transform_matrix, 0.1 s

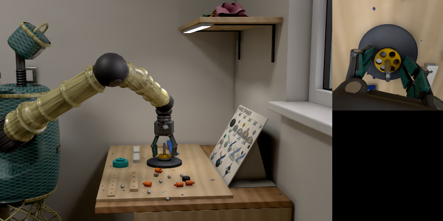R 667 30 61, 0 0 -100, -98 20 0, 73. Camera 696 -1840 519, -1 99 -14, 100 1 -1
matrix: -0.197 -0.980 0.005 0.667 -0.980 0.197 0.001 0.030 -0.002 -0.005 -1.000 0.061; gripper: 0.073

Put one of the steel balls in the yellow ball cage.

matrix: -0.197 -0.980 0.007 0.667 -0.980 0.197 0.001 0.029 -0.003 -0.006 -1.000 0.066
